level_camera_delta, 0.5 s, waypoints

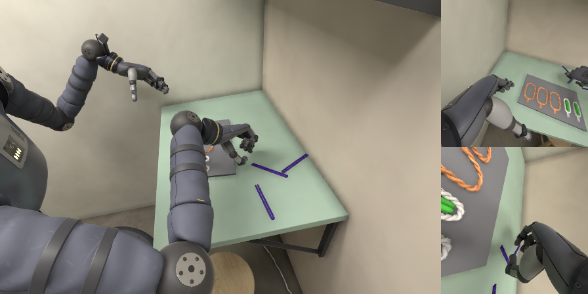R 43 453 479, 59 76 -27, 44 -3 90, 10, tips 18 29 106, 17 65 108, 7 43 74, -10 40 66, -21 39 60. L -277 349 725, 38 72 -58, -77 -9 -63, 96, tips 15 12 123, 21 -106 124, 4 -106 125, -13 -107 122, -28 -104 102. Base. Camera 491, -6 65 76, 100 10 0

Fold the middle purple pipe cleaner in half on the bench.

R526515494501512499500t500500500i500500500m500500500r500500500l500500500 L500500500500499500500 B500500500
